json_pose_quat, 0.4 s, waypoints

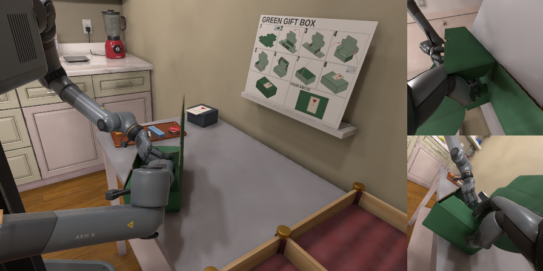R 458 -33 78, 5 38 -92, -5 92 38, 56, tips 17 11 124, 27 83 125, 6 83 125, -16 82 121. L 449 168 38, 87 7 -49, -7 100 1, 0, tips 18 -39 122, 24 -53 125, 6 -52 124, -13 -50 121. Base. Camera 559 -601 529, 2 89 -45, 100 0 4
{"right": {"position": [0.458, -0.033, 0.078], "rotation": [0.031, -0.019, 0.980, 0.193], "gripper": 0.056, "thumb": [0.017, 0.011, 0.124], "index": [0.027, 0.083, 0.125], "middle": [0.006, 0.083, 0.125], "ring": [-0.016, 0.082, 0.121]}, "left": {"position": [0.449, 0.168, 0.038], "rotation": [0.507, -0.030, 0.861, 0.021], "gripper": 0.000, "thumb": [0.018, -0.039, 0.122], "index": [0.024, -0.053, 0.125], "middle": [0.006, -0.052, 0.124], "ring": [-0.013, -0.050, 0.121]}, "base": [0.000, 0.000, 0.000]}

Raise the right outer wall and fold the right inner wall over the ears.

{"right": {"position": [0.459, -0.029, 0.075], "rotation": [0.029, -0.015, 0.986, 0.165], "gripper": 0.054, "thumb": [0.017, 0.012, 0.124], "index": [0.027, 0.081, 0.125], "middle": [0.006, 0.081, 0.125], "ring": [-0.016, 0.081, 0.121]}, "left": {"position": [0.449, 0.168, 0.031], "rotation": [0.516, -0.031, 0.856, 0.021], "thumb": [0.020, -0.063, 0.111], "index": [0.023, -0.036, 0.117], "middle": [0.006, -0.045, 0.121], "ring": [-0.013, -0.047, 0.119]}}
